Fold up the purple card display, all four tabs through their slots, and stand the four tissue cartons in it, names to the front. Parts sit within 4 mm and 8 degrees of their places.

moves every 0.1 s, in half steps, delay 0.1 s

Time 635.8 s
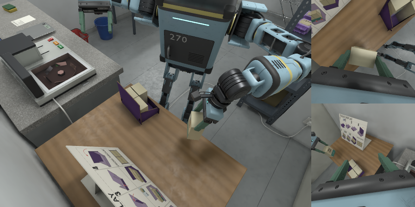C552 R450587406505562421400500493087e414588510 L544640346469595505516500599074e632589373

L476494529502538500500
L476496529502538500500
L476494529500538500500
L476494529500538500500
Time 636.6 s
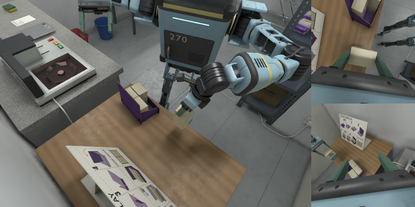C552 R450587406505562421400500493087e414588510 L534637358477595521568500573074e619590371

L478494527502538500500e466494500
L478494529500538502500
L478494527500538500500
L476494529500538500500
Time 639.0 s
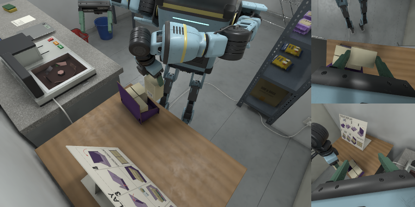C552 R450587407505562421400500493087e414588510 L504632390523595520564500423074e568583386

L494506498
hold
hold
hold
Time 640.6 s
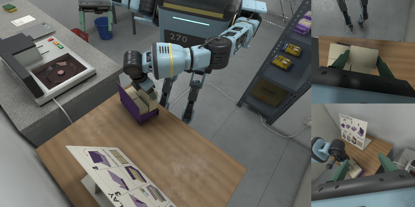C552 R450587407505562421400500493087e414588510 L499655390525595518562498422077e560595389

L504532496
L504512500500500500500
L504504502
hold
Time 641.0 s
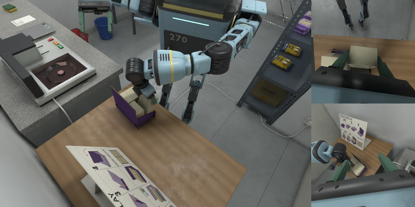C552 R450587406505562421400500493087e414588510 L499661390524595519562500421076e562599387

hold
hold
hold
hold
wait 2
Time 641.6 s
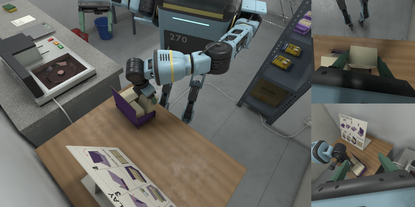C552 R450587406505562421400500493087e414588510 L499661390524595519562500421076e562599387

L500498500
hold
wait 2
L504490504500496500500
L508480506500492500500
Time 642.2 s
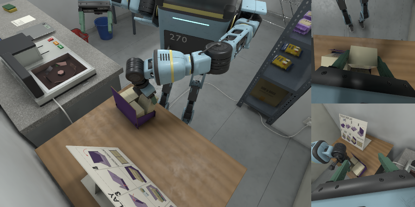C552 R450587406505562421400500493087e414588510 L500661390524595519562500422076e562599387

L511468511500492500500
L515458513500494500500
L519450513500494500500
L523450511502492498500e525462489
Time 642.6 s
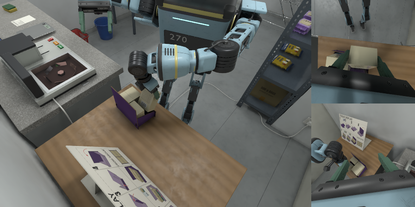C552 R450587406505562421400500493087e414588510 L502653392523595520566500425075e566595385

L530460500502486498500e531470484
L535472486502478498500
L536486476504472496500
L534490472504472496500
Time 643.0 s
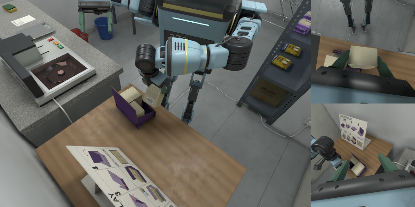C552 R450587406505562421400500493087e414588510 L509645391521595524576500434075e573589381

L532496474504472496500
L530498474504470496500
L526500474506470496500
L522504473508472496500
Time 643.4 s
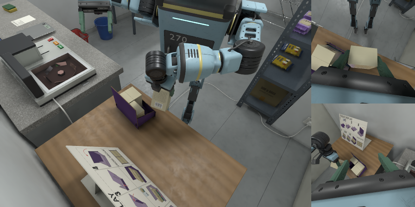C552 R450587406505562421400500493087e414588510 L516644385517593532588500453075e581590377

L516510473508472496500
L512512475510472497500
L508514474512474497500
L506516474512474497500
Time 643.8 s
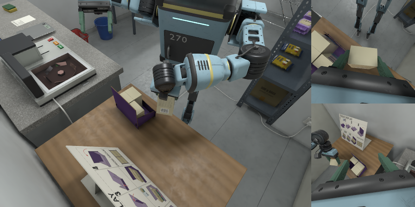C552 R450587406505562421400500493087e414588510 L519647380512590542596500472075e587593374

L506516474512474497500
L506516474512474499500
L505516476512474499500
L503518476512472499500
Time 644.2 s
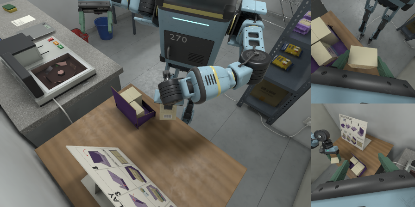C552 R450587406505562421400500493087e414588510 L520650374504585552600500492075e589598373

L504516474512472501500e512516497
L504516474512474501500e514516497
L504514474512474501500e514518497
L504520474514474503500e516524495
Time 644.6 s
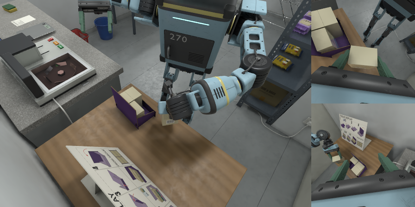C552 R450587406505562421400500493087e414588510 L521654369493580560599500512075e592601372

L504514472512472505500
L504516474512474503500
L501512476512476503500
L501512476510476503500
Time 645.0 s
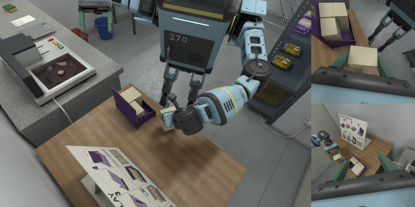C552 R450587406505562421400500493087e414588510 L522657363479574564595500532075e596606371

L503514478510478505500
L501510482508484504500
L501506490504490502500
hold
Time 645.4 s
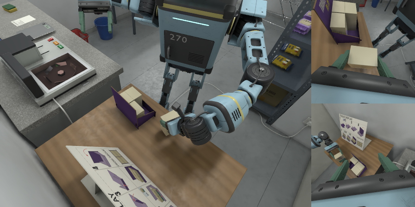C552 R450587406505562421400500493087e414588510 L522659358467569565589500545075e599610371

hold
hold
L500512500
L500526500
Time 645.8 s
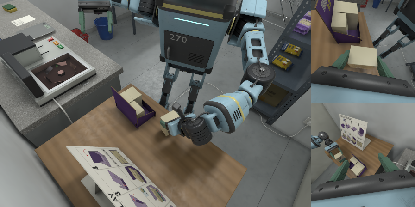C552 R450587406505562421400500493087e414588510 L522660358467569565589500546075e599611371

L500532500
L500528500500500500512
L500518500
hold
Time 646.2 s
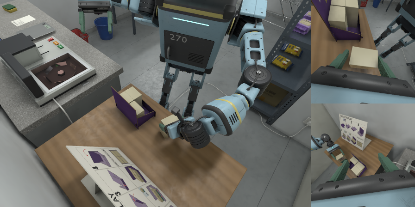C552 R450587406505562421400500493087e414588510 L522666358467569565589500546087e598614372

hold
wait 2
R519518489500496500510 L507482488
R540536476500494500500 L514462473
R552546469500492500500e500488472 L523448455
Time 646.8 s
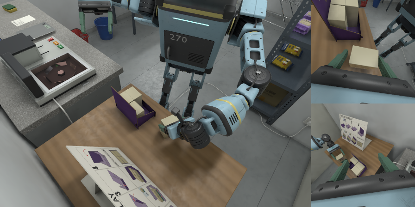C552 R451589406506562421400500492092e414588509 L523665358467569565589500546087e598614372

R556550467502490500500e498486466 L527444448
R562556464502488500500e499486456 L525448451
R568564462500488500500 L518460463
R571564460500486500500 L509478479
